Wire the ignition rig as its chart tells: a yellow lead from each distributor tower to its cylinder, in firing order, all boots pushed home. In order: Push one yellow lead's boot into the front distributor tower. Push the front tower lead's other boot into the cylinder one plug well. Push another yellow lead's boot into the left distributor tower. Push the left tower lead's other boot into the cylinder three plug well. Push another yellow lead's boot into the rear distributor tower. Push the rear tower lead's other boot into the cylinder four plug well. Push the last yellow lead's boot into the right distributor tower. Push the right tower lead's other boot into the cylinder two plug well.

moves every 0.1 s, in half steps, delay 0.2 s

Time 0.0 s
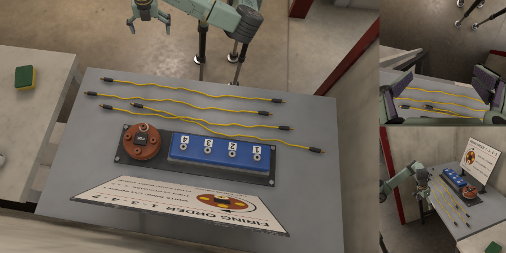C568 R459698429500600500600500506120e541666406

hold
B502497500
B508489500
B514479500
B519473500
B520471500
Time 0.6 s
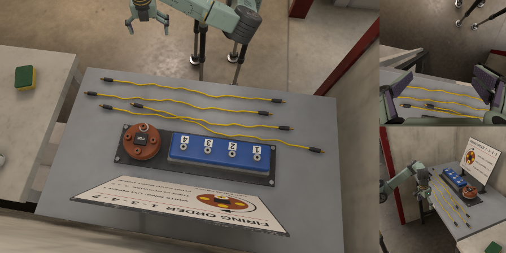C568 R455698426500600500600500506120e537666403

B518475500
B511483500
B504493500
hold
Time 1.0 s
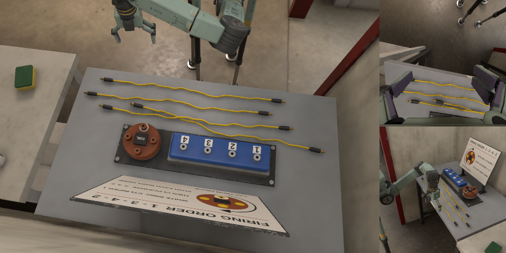C568 R445698417500600500600500506120e527666395

hold
hold
hold
hold
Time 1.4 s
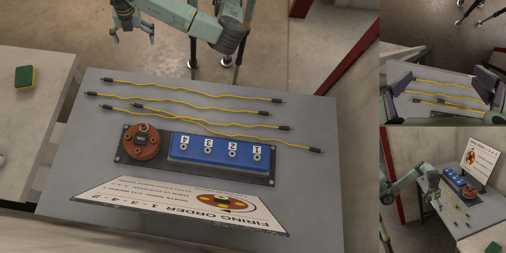C568 R445698418500600500600500506120e527666395

R499500498500498500460
R489502488501492504460
R477506474500484510460
R462512456497472517460
R442516438494460523460
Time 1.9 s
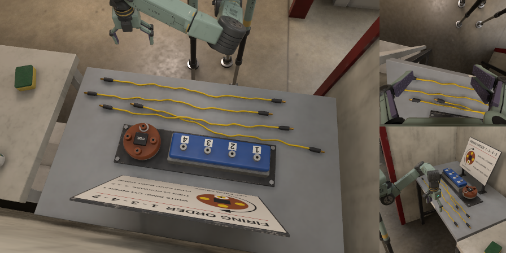C568 R443698416498600500599502510112e527667395

R425518418495448531460e498522490
R416520408495440535460e487542482
R411522401495436538460e484540484
R411522401493436539461
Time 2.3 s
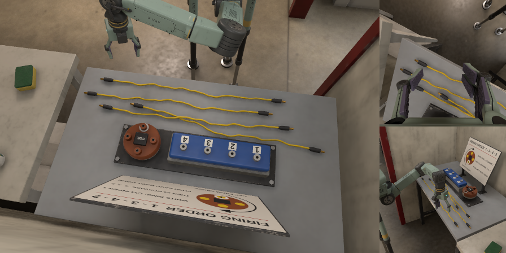C568 R430701401481598493589520541076e526672392

R418520411496434537500
R429516423501430533500
R444512444509426530500
R460508464518422526500
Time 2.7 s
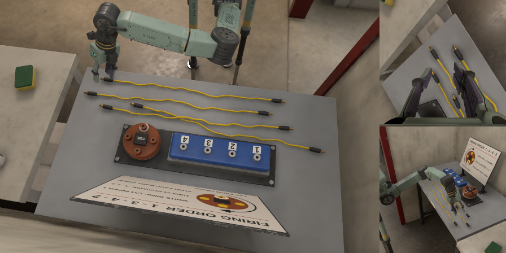C568 R412706381464590477552540576040e521675392

R476504483528416522500
R485502496533414519500
R491500504535414519500
R490500507537412518500
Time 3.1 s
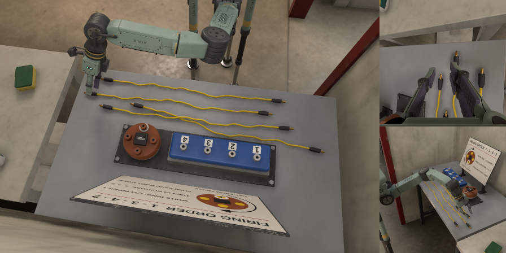C568 R405708374465589470493530595033e513675394

R489502505540412518500
R491502504537412518500
R492502503537412518500
R492500506536414516500
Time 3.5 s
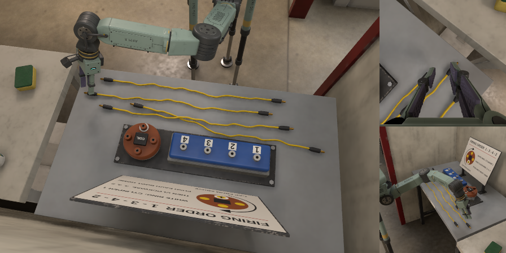C568 R403708375471592474433499574033e507674396

R493500505536412514500e476508507
R495500503531412510500
R497500502529410507500
R498498504529410504500
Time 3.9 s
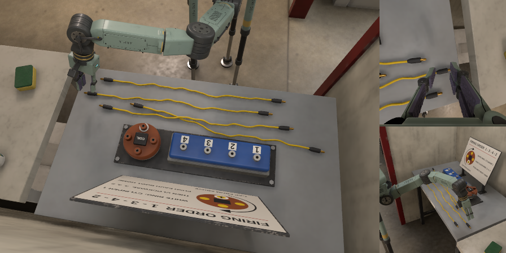C568 R401708376476595482403477506033e502675398

R501500504528410502500
R501500504528410502500
R501500504528410502500
R500500503528412502500
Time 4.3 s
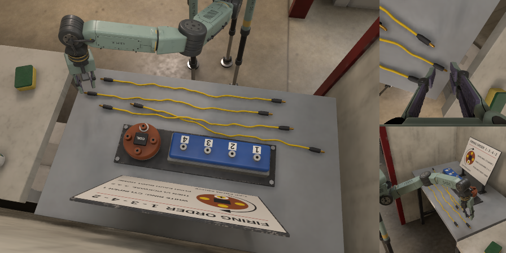C568 R401708377483598490424481438033e496674401

R500500503526420502500
R500500503523432501500
R500500503516452501500
R498500501508470501500
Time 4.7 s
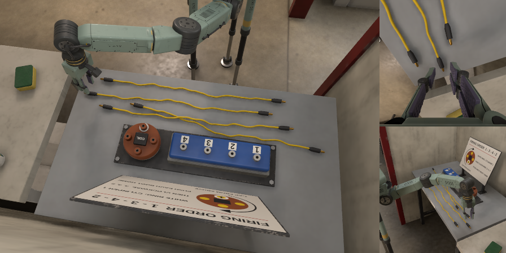C568 R401708378485599499467494406033e492675403

R500502500506484501500
R500504500
R500504500500500500500
R500502500
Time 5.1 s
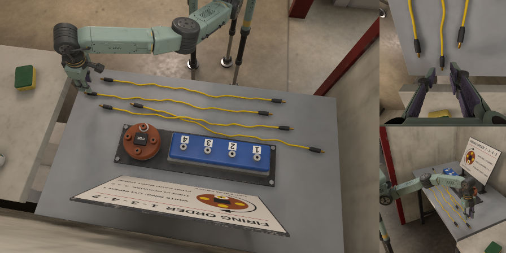C568 R401708378485599503487501401033e492675403

hold
hold
R500510500
R500520500
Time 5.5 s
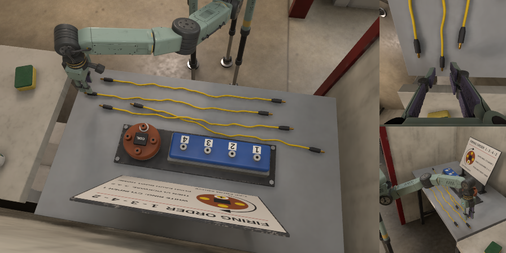C568 R401709378485599502487500401033e493675402

R501536502
R501544502
R503548500
R502544499
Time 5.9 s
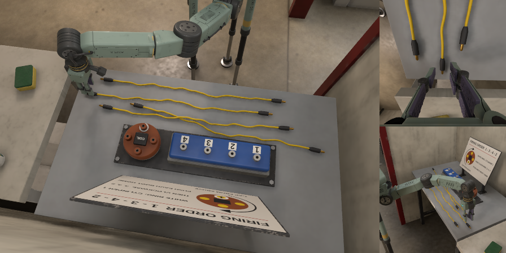C568 R401717378485599502487500401033e495678400

R500536500
R500528500
R500520500
R500512500
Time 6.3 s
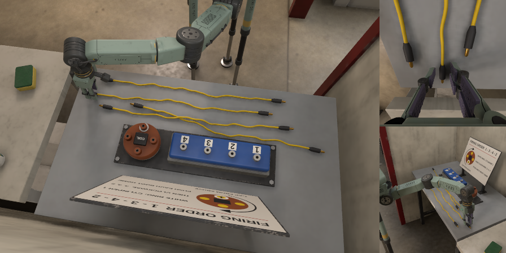C568 R401724378485599502487500401033e497682398

hold
hold
R500504500500500500467
hold
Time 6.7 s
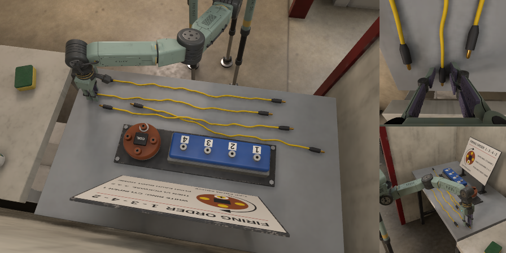C568 R401725378484599502487500401033e497682397

hold
hold
hold
hold
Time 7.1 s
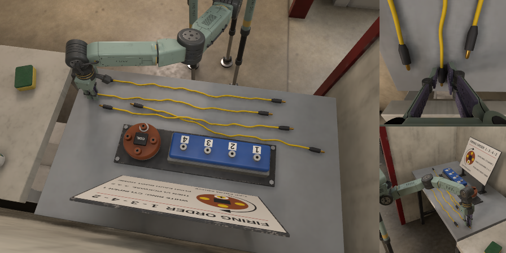C568 R401725378484599501487499401016e497682397

hold
hold
hold
hold
